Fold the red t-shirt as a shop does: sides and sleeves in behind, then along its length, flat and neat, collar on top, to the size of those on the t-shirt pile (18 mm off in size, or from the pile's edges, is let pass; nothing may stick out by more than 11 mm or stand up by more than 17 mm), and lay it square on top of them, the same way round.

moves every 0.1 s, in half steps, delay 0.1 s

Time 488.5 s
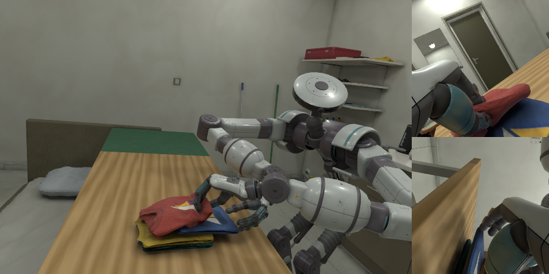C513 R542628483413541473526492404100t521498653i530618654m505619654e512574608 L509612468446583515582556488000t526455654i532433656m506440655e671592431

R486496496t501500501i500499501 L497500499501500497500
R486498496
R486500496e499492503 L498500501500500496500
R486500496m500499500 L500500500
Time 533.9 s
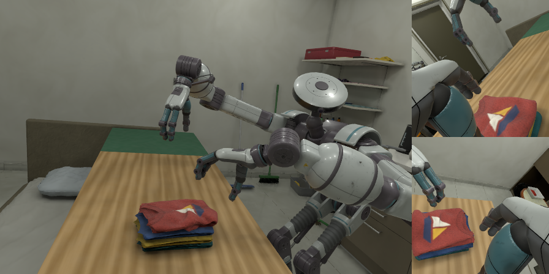C513 R481561507508599510460512409100t522498653i530618654m506618654e512537632 L519588459471594517585533459100t521502654i530382655m506382654e664580430

L486460476489512488500
L484460477490512487500
L484462477490510487500e449460511
Re502494503 L482464476490510490500
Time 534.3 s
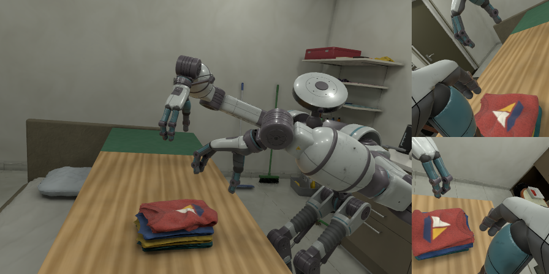C513 R481561507508599510460512409100t522498653i530618654m506618654e512537632 L517580453481597513583523449100t521502654i530382655m506382654e653574432

L480464477490510490500
L477466476491510489500
L476468477491510489500
L474470478491510489500
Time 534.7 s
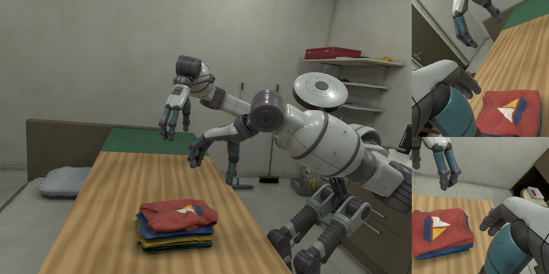C513 R481561507508599510460512409100t522498653i530618654m506618654e513536632 L513573448489599508581514442100t521502654i530382655m506382654e641567435

L473470481491510492500
L474472483491508492500
L474476483491508492500
L474476483493508492500
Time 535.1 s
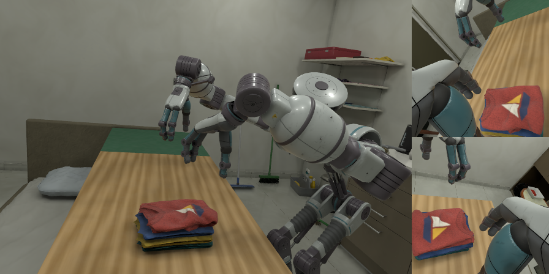C513 R481561507508599510460512409100t522498653i530618654m506618654e512537632 L508567444496600503577505436100t521502654i530382655m506382654e629560440

L475480484493506492500
L478480485492506493500
L479482487493506495500
L481484488495504496500
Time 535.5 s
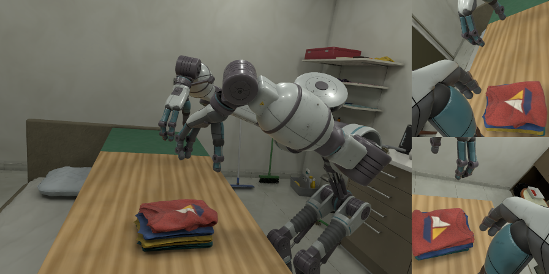C513 R481561507508599510460512409100t522498653i530618654m506618654e512537632 L503563440501600499574498432100t521502654i530382655m506382654e618553447

L485488490495504496500
L490494494
hold
hold
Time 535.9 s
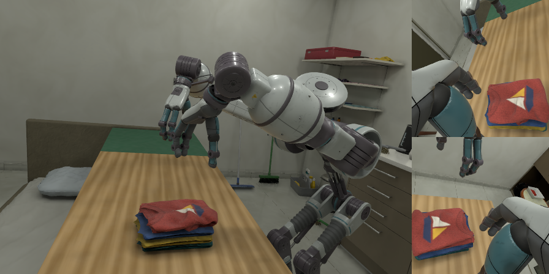C513 R481561507508599510460512409100t522498653i530618654m506618654e512537632 L501561439503600497572495431100t521502654i530382655m506382654e611549452

hold
hold
R497512499497496499500 L497510499501500502500
R492524498494492501500 L496522500504500502500
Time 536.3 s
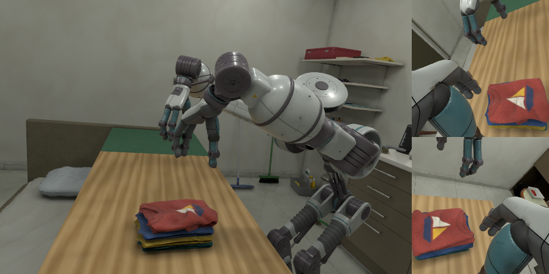C513 R481561507508599509460512409100t522498653i530618654m506618654e512537632 L501561439503600497572495431100t521502654i530382655m506382654e611549452

R488538495492490502500 L493534499505500504500
R486540492489488501500 L490540499506500506500e513524486
R484548493489488501500 L492546498508500507500
R483550494488486502500e489542518 L494548497509500508500
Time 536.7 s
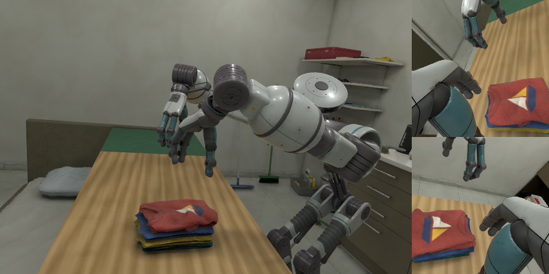C513 R479568505506600504467506406100t522498653i530618654m506618654e511543634 L499568439500600500572500431100t521502654i530382655m506382654e613553450

R482556492486484503500e490546519 L491550500509500508500
R482560492485482502500e490556519 L490556499509500508500
R479566491485482502500e491564517 L488560500510500510500
R476568491483482503500e492564514 L489564497510500510500
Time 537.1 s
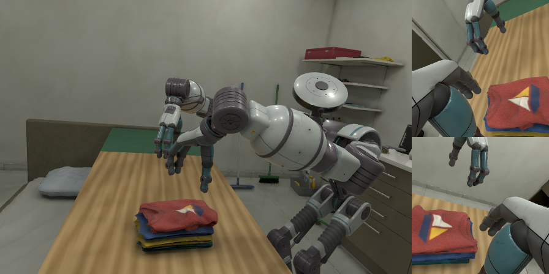C513 R475580503505600495478496402100t522498653i530618654m506618654e508553637 L497579439494600506572509431100t521502654i530382655m506382654e615561447

R478568490483480503500e493564508 L487564498510500510500
R479568491483480503500 L487564498510500510500
R477568492483482503500 L488564500509500511500
R476568491483482503500 L490562499510500510500
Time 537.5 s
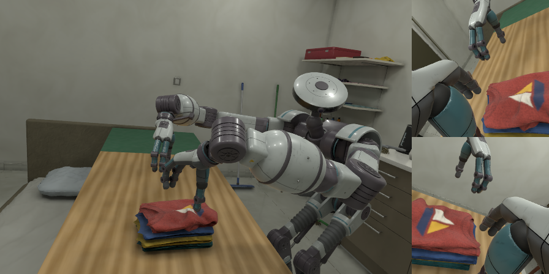C513 R471594501504599484492484402100t522498653i530618654m506618654e507566639 L494591439487598513571519432100t521502654i530382655m506382654e618571445

R478566490483482503500 L490560499510500510500
R481564490485482502500e503558494 L487558498510500510500
R482560492486484503500 L490556499508500509500
R482554492486484503500 L491552500508500509500
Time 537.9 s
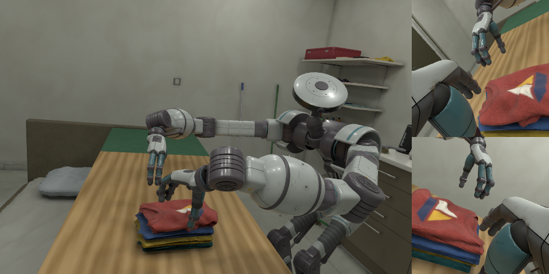C513 R466607498505596473505473404100t522498653i530618654m506618654e507580638 L492604439480596520569528433100t521502654i530382655m506382654e620581445

R484550493488486502500 L493546499507500508500e505530502
R484546493489488501500 L492542498508500507500e502524503
R487538494492490502500 L493534499506500506500
R491532496494492501500 L494528501505500504500
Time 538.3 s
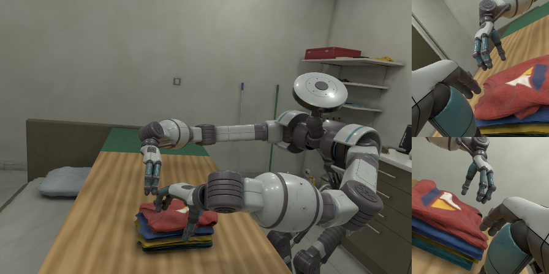C513 R463617497507594465515465408100t522498653i530618654m506618654e508590635 L490613439475594525567535435100t521502654i530382655m506382654e620588445

R496518498496494500500 L497516502
R498508501498498501500
hold
hold
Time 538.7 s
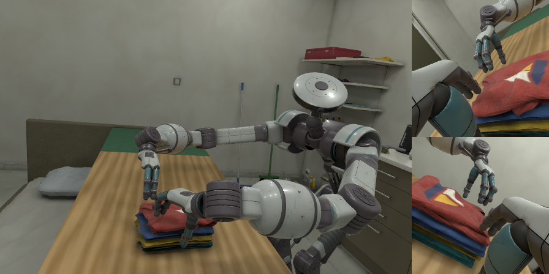C513 R462620496507593463518462409100t522498653i530618654m506618654e509594633 L489616439473593526567537436100t521502654i530382655m506382654e620590446

hold
hold
R500506500 L499510498
R503510501 L500516500
R503514501 L500522500
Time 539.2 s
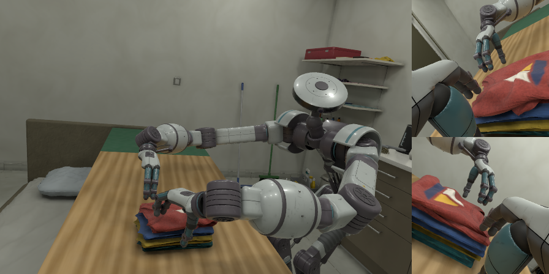C513 R462620496507593463518463409100t522498653i530618654m506618654e509594633 L489616439473593526567537436100t521502654i530382655m506382654e620591446

R503512501 L500518500
R503512501 L500518500
R503512501 L500516500
R503510501 L500516500
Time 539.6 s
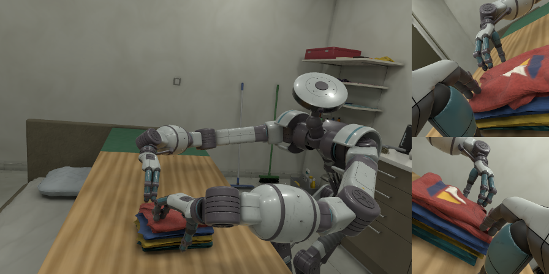C513 R463623496507593463518463409100t522498653i530618654m506618654e510595634 L489620439474593526567537436100t521502654i530382655m506382654e620593446

R500510500 L500514500
R500508500 L500512500
R500510500 L500510500
R502508499 L500508500
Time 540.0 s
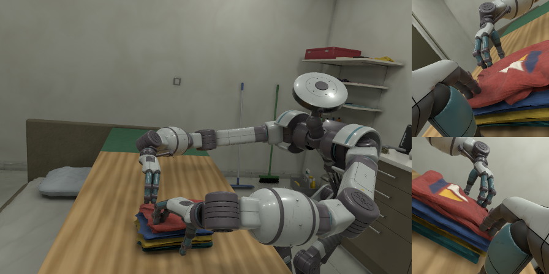C513 R463625496507593463518463409100t522498653i530618654m506618654e510597634 L489623439474593526567537435100t521502654i530382655m506382654e620594447

R499508498 L500506500
R499504498
R499504498
R500502500
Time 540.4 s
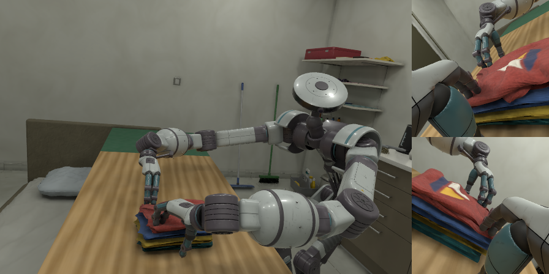C513 R463626496507593463518463409100t522498653i530618654m506619654e510597634 L489624439473593526567537436100t521502654i530382655m506382654e620595447

hold
hold
R499502503
Li501501500
R499502503
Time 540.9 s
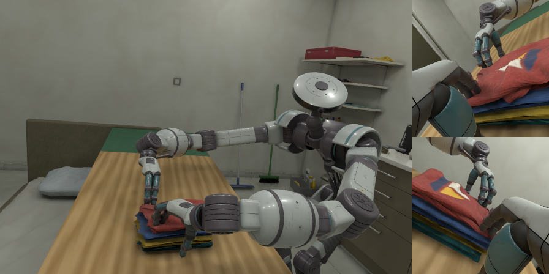C513 R463626496507593463518462409100t522498653i530618654m506619654e510598634 L489624439473593526567537436100t521502654i530382655m506382654e620595447

R499500503
R498500504m501499500e498492505
R498500505m501499501
R498500505
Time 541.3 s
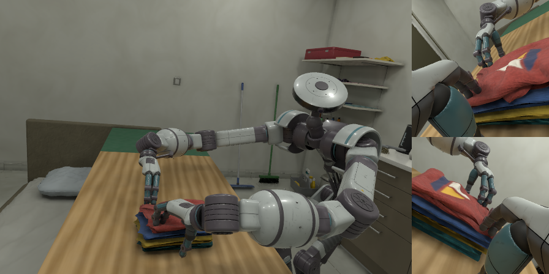C513 R463627497507593463518462409100t522498653i530618654m506619654e510597635 L489625439473593526567537436100t521502654i530382655m506382654e620595447

R498502505 Li499500500
R498500505m500499500
R498500505
R498500505
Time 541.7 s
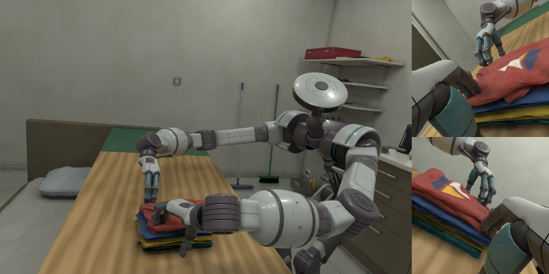C513 R463627498507593463518463409100t522498653i530618654m506618655e510597636 L489625439473593526567537436100t521502654i530382655m506382654e620595447

hold
Rm499500499
hold
hold
R500496500 L500502500
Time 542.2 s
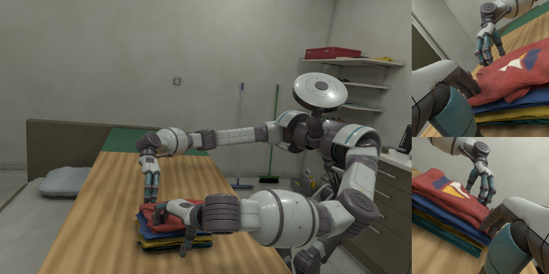C513 R462627499507593463518463409099t522498653i530618654m506618654e510597636 L489625439474593526567537436100t521502654i530382655m506382654e620595447

R500492500
R501490497
R500492496 L500502500
R502496492 Li501500500
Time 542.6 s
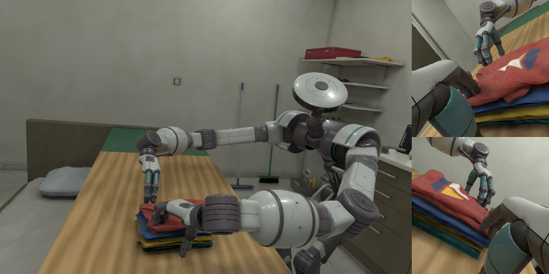C513 R463625499507593463518463409099t522498653i530618654m506618654e510596636 L489625439473593526567537436100t521502654i530382655m506382654e620595447

R504498491 L499504498
R505500488
R503500489 L500502500
R504504491
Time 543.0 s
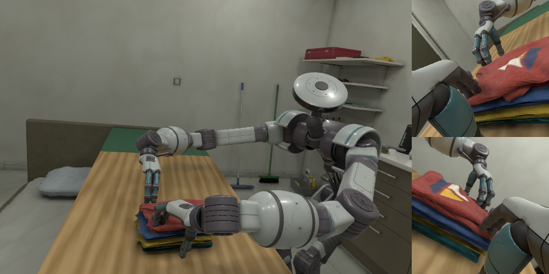C513 R463625497507593463518463409099t522498653i530618654m506618654e510596635 L489625439473593526567537436100t521502654i530381654m506382654e620595447

R502506496 L500502500
R503510498 Li499501500m499500500
R502510499 L500504500
R500510500
